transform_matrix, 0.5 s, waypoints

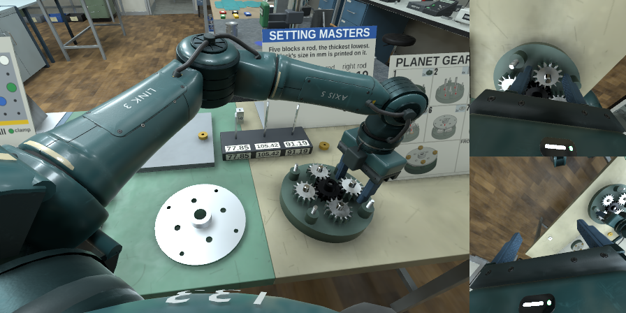R 382 -291 334, 0 0 -100, 0 100 0, 110. L 507 -20 56, 0 -1 -100, -64 -77 0, 61. Base. Head 30 43. Camera 101 42 445, 63 37 -69, 51 -86 0
right matrix: -1.000 0.000 0.000 0.382 0.000 1.000 0.000 -0.291 0.000 0.000 -1.000 0.334; gripper: 0.110
left matrix: 0.770 -0.638 0.004 0.507 -0.638 -0.770 -0.010 -0.020 0.010 0.005 -1.000 0.056; gripper: 0.061
base: 0.000 0.000 0.000
head: 0.532 0.756

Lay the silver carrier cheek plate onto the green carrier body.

left matrix: 0.796 -0.605 -0.005 0.488 -0.605 -0.796 -0.005 0.001 -0.001 0.007 -1.000 0.107
head: 0.531 0.755
